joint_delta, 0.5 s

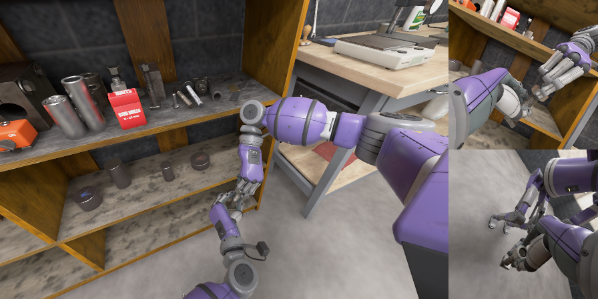R joints 89 62 -61 88 -68 96 40, 448 -287 627, 14 30 -94, -90 43 0, 17, tips 16 23 124, 15 65 126, 6 44 64, -10 42 57. L joints 61 -6 -85 71 -72 -56 162, 461 -266 585, 48 -81 -33, -86 -37 -35, 13, tips 16 -26 124, 24 -55 126, 8 -54 125, -11 -44 55. Torso joints 199. Head -36 42. Camera 215 -49 1083, 60 -44 -67, -59 -81 0

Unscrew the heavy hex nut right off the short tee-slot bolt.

R555478437680205598147485t500512498i502489497m500500499r500500500 L500501500503501500497487t504471490i496514494m497512493r500500500
